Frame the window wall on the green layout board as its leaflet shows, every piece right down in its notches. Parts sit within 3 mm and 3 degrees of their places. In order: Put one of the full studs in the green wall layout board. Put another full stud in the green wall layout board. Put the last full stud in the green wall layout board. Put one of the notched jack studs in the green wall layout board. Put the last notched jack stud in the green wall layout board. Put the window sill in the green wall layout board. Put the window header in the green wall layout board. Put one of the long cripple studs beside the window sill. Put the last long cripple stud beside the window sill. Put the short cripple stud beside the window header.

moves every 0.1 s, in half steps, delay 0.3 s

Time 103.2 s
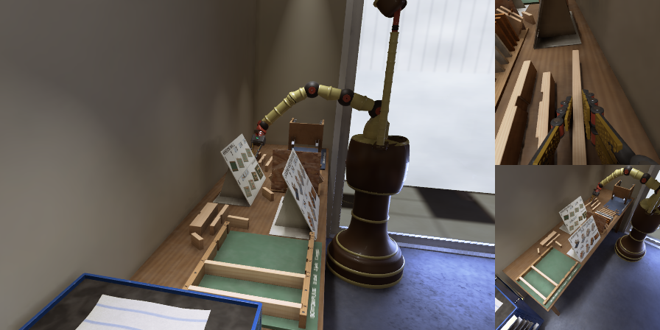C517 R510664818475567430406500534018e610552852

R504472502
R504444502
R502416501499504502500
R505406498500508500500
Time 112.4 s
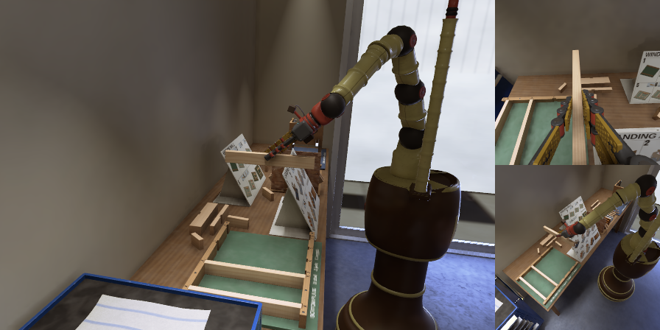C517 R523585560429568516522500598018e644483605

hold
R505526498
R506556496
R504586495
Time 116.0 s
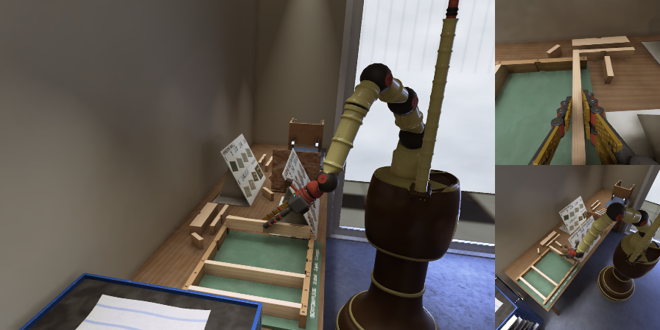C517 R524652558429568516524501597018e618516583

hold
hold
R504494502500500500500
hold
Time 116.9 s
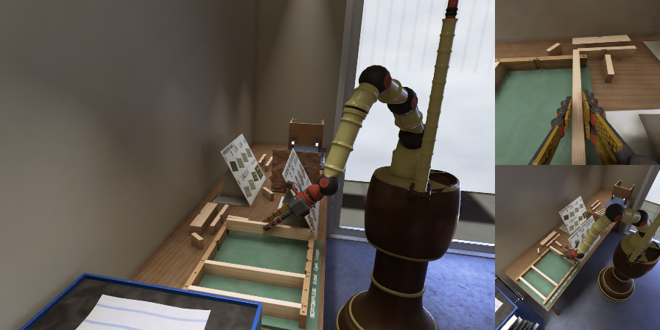C517 R524654558428567515522501598018e617518583

R502518501
R504510502498500499512
hold
hold
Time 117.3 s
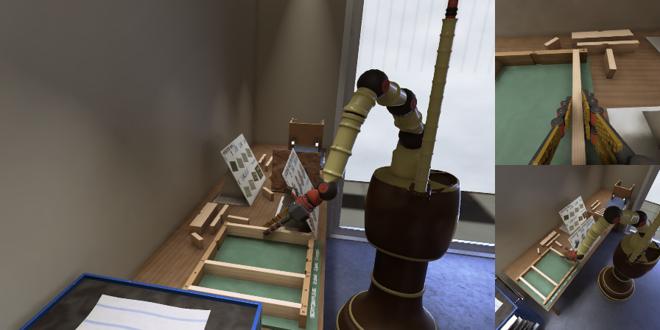C517 R524660558428568516522501597018e615522581

hold
R502496501
hold
hold
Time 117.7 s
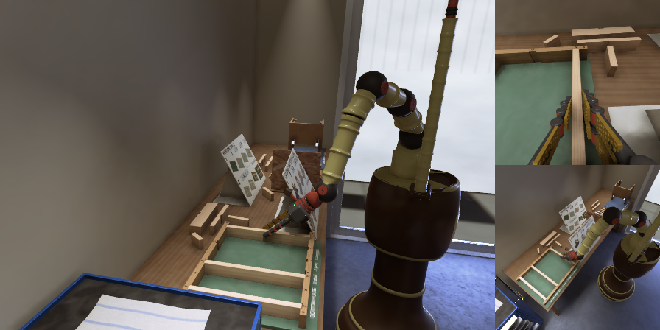C517 R524662558429568515522501597022e615523581

hold
R504470502501500503504
R502444501
R499416497499502502500
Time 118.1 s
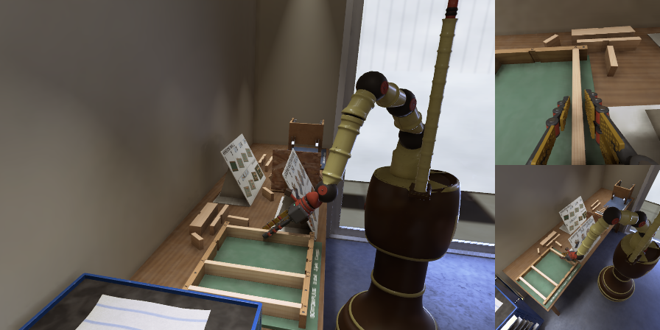C517 R524662558429568515522501597030e615523581

R498406495500506500500
R489394489501512503500
R483390489503516503500
R475388498502518505500
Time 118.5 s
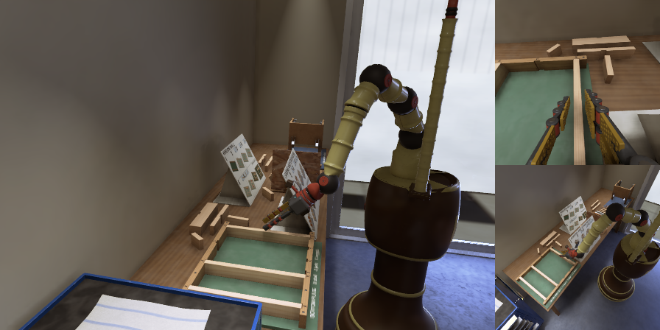C517 R524651558428568516523502597031e618517583

R469390517501518503500
R466400544501518503500
R466410566501518503500
R471424585501518503500
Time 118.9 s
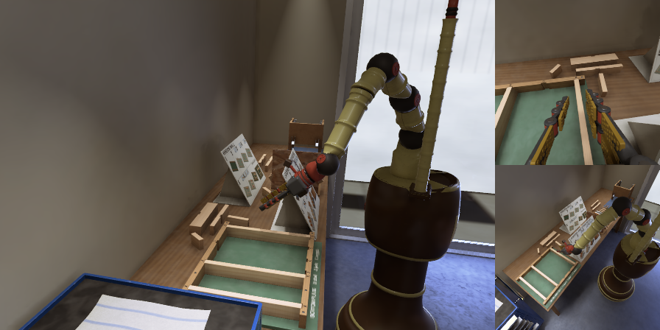C517 R520629557429566524533501594034e624507586

R473434595502516501500
R476448603502516501500
R480454604502518501500
R483462608500518500500
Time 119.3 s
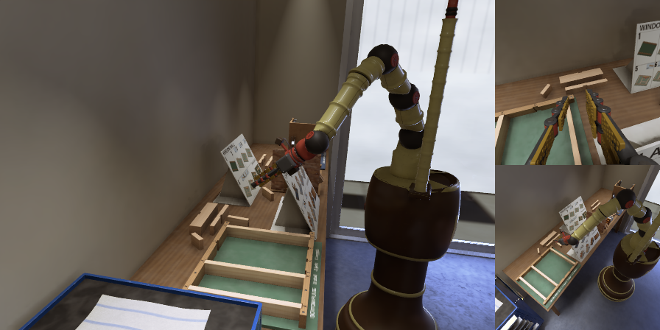C517 R513613570432565533544502590034e626500594

R485464609500518500500
R488468612500518500500
R490470613502518501500
R493474614502518501500
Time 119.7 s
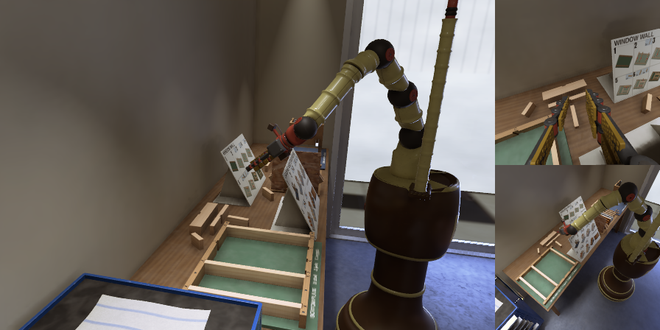C517 R507604594437566541555501583034e625494606

R493478614502516501500
R495478615500516500500
R497478616500518500500
R500480615500518500500
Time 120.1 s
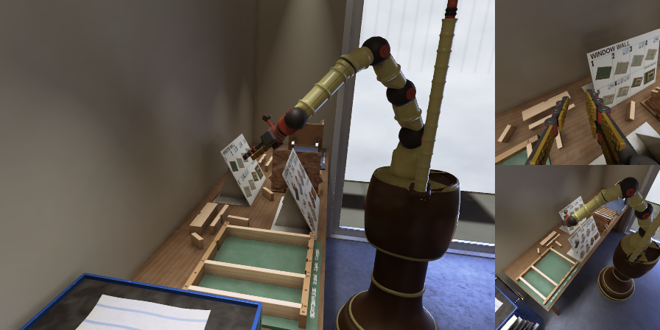C517 R505600615441565548564501577034e625493613

R500484613500518500500
R500484615502518501500
R502486614502518501500
R503488607500516500500
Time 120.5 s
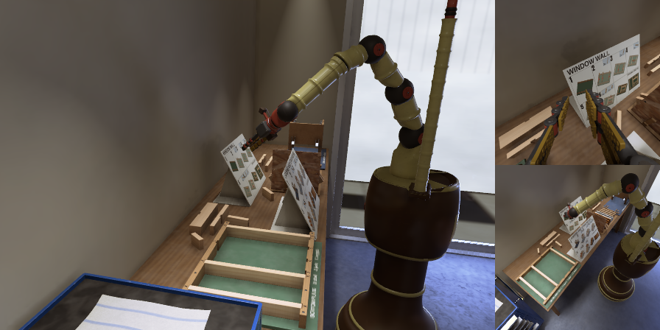C517 R503596641448566554573501568034e624491624

R504488599500514500500
R505490576502512501500
R506494552502508501500
R505496524
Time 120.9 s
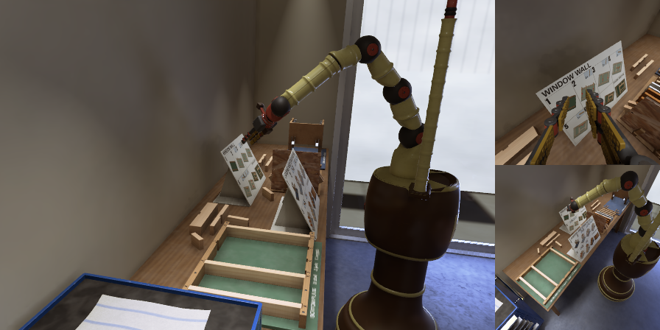C517 R502594663455566560581501559034e622491632

R503494508
hold
hold
hold
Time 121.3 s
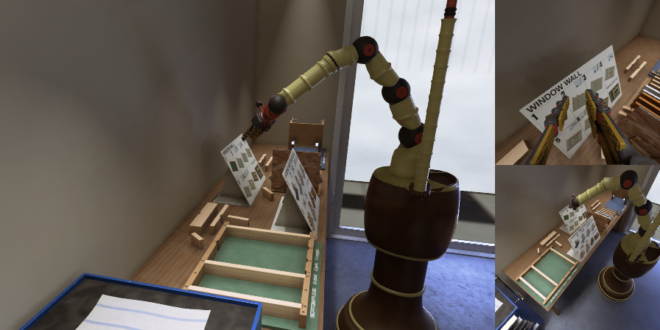C517 R503594670457566562583501556034e621491634

R504496536500506500500
R505494571500510500500
R507494603498514499500
R510494610500516500500
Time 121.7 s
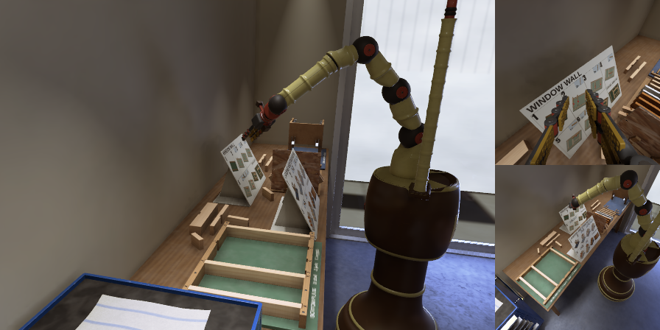C517 R503594671458566562583501555034e621492635

R512494616500518500500
R513494614500516500500
R513496614500516500500
R515498615502516501500
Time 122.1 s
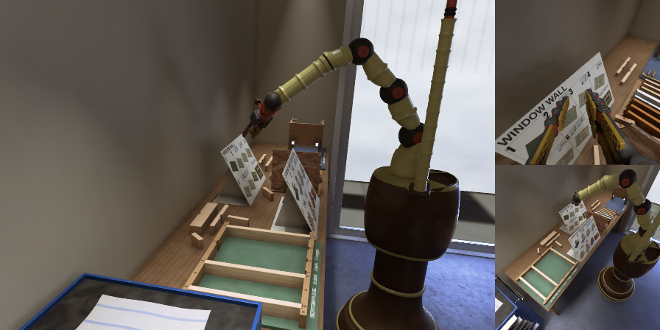C517 R503594690464566566588501548034e619493641

R517500615502518501500
R518500614500518500500
R519502614500516500500
R522506613502516501500
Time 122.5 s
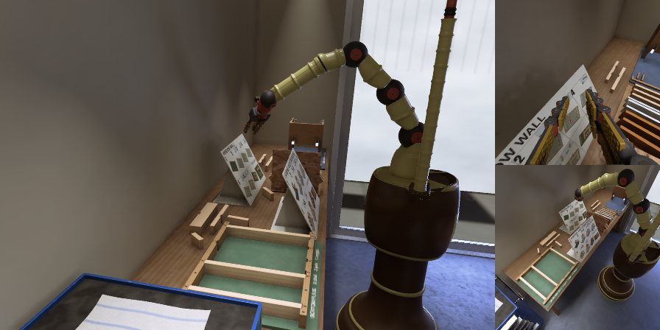C517 R505594716473567570593500535034e615497653

R524506614502516501500
R525506612502518501500
R525510610500518500500
R528514609500516500500
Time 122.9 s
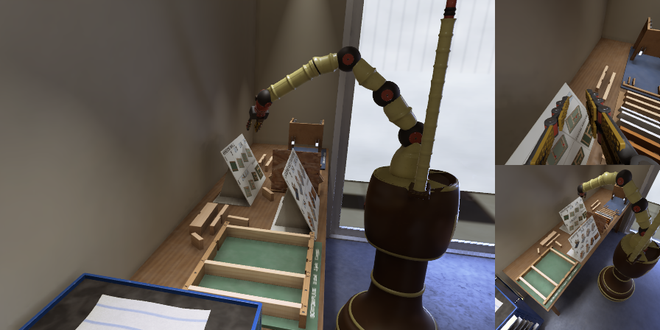C517 R508596740482567572597500524034e612502663

R530516610502516501500
R534518610502516501500
R536524606502516501500
R537528604502516501500
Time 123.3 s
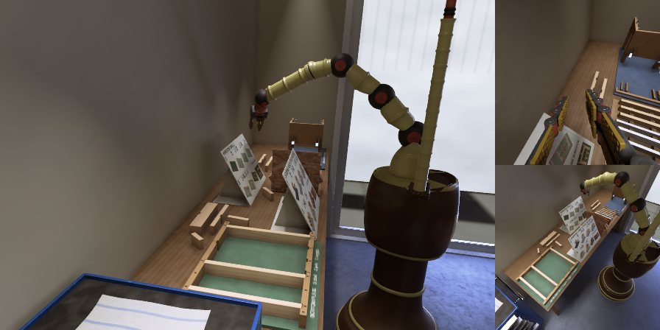C517 R513599762491567574599500512034e609510674

R541536599500516500500
R545544595500516500500
R550558582502516501500
R553572565502516501500
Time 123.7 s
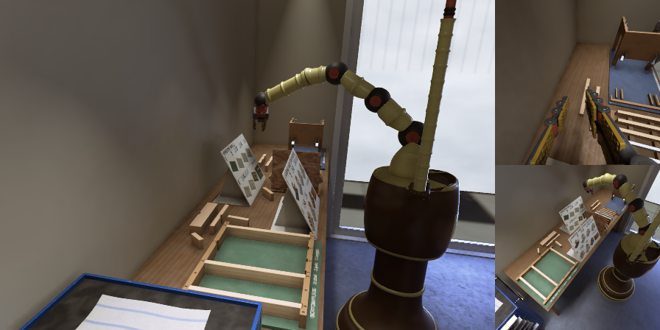C517 R519605784500567574600500501034e606520685

R551586539499516502500
R546594515499518502500
R536596491500516500500
R526588480500514500500
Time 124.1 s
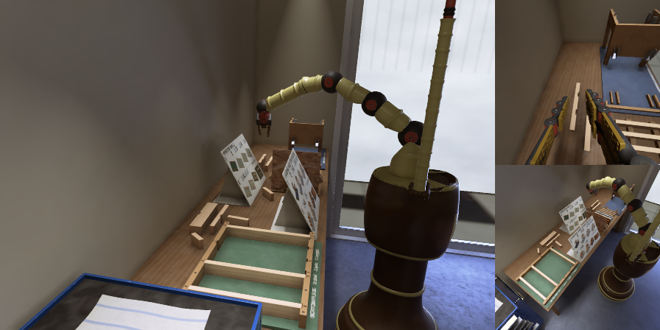C517 R528617797507568573600500490034e605528693

R516568478500510500500
R511546483500508500500
R506518490
hold
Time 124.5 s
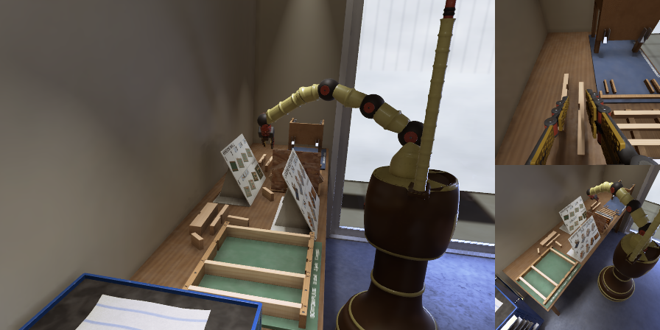C517 R534637797515568572598500480034e603537697

R503496497
hold
hold
hold
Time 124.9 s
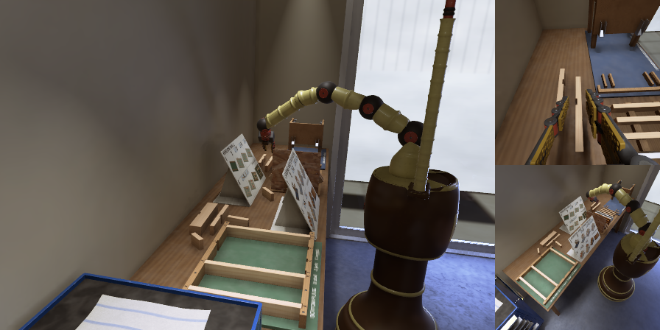C517 R535641795517568571597500477034e601541696

hold
R502498496
hold
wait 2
R502520496499502502500
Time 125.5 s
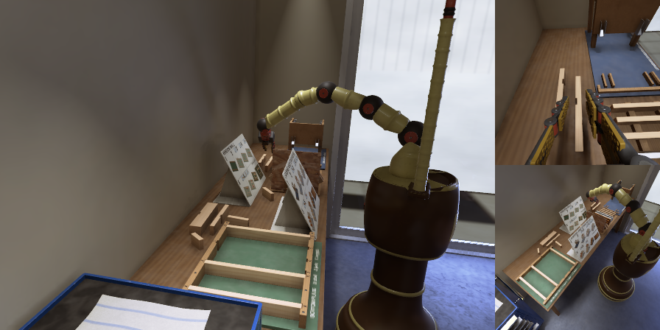C517 R535641795517568571597500477034e601541696

R502546496
R503564497500504500500
R500560500
R501554498
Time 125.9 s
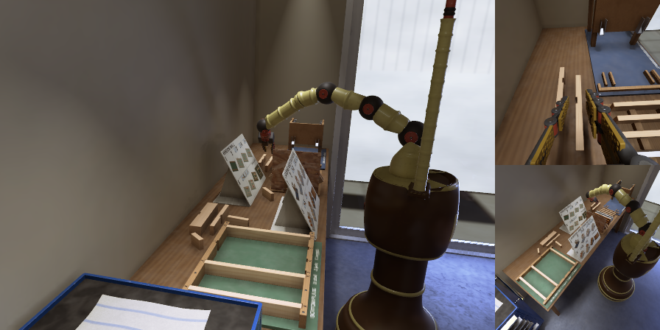C517 R535644794517569571597500476034e601542697

R503548497
R503540497
R503538499
R502528501
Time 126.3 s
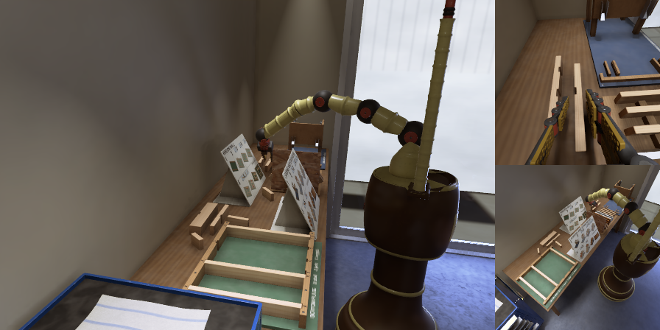C517 R535657794518568571597500475034e598552698

R503518499
R503506499
hold
hold
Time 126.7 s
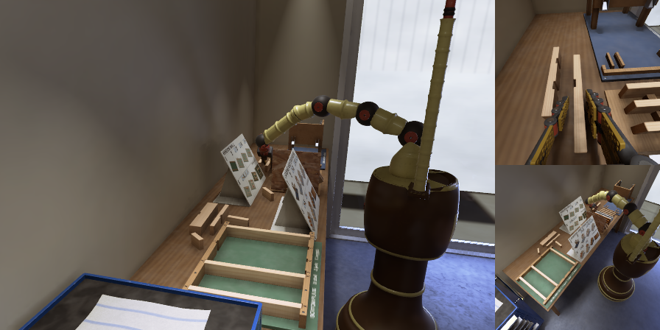C517 R535665795518568571597500475034e597558699

R503496497500500500474
hold
hold
R503494499
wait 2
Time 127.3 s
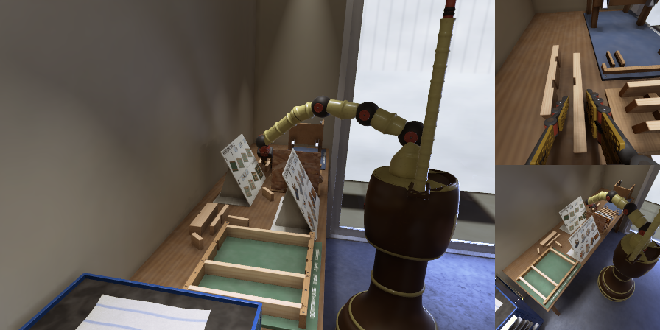C517 R535666794518568571597500475034e597559699

hold
hold
hold
hold
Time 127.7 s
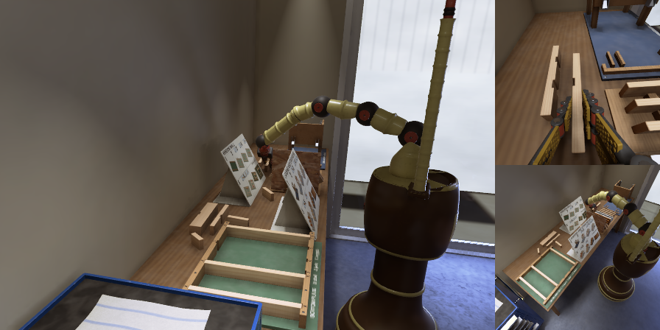C517 R535665794518568571597500475019e597559699

hold
hold
R503472499
R503444499
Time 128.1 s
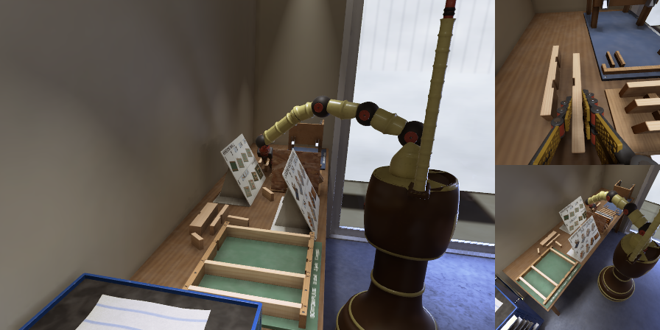C517 R535665794518568571597500475018e597559699

R502414501497498501500
R503404499495498502500
R496396494488496504500
R492392484483492504500
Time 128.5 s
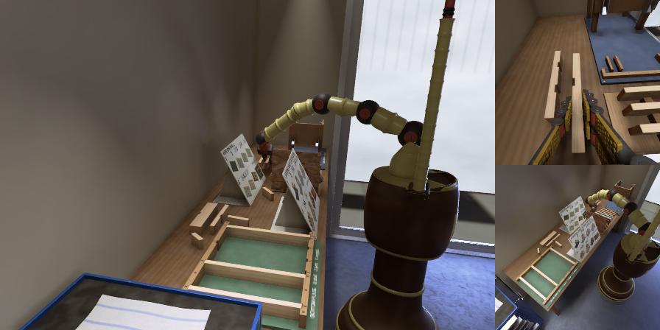C517 R535657794517569570597500476018e598551698

R487398460481490505500
R487410434479490504500
R483428411480490502500
R483440400478490502500
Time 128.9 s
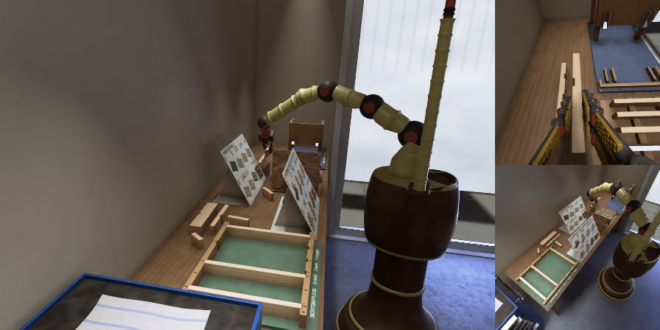C517 R533639792513575565598501480018e602539697

R484452394478490502500
R485456392477492503500
R486462388477492503500
R487466386478490502500
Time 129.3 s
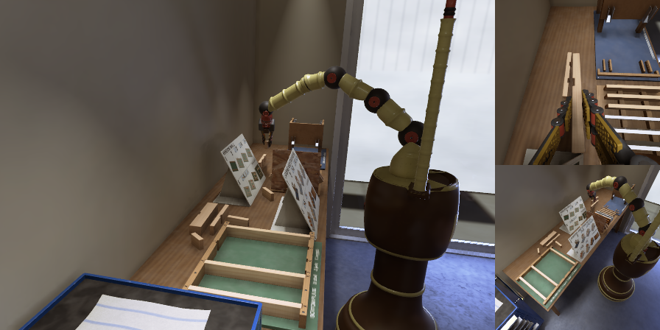C517 R530624772506585553599501488018e609519687

R487468386476490501500
R489470387476490501500
R489472387476490501500
R490476385477490499500
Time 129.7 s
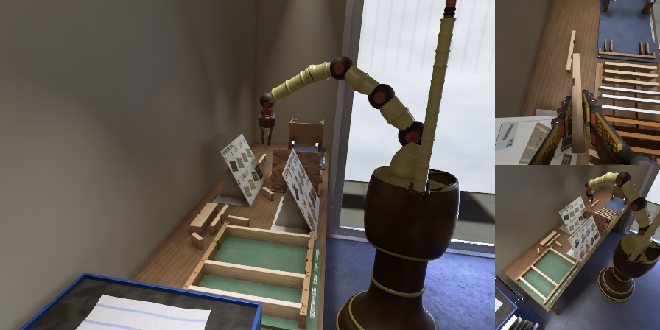C517 R527617749501591540600501495018e612509679

R490474385477490499500
R490476385477490499500
R490476385476490501500
R491480386477490499500
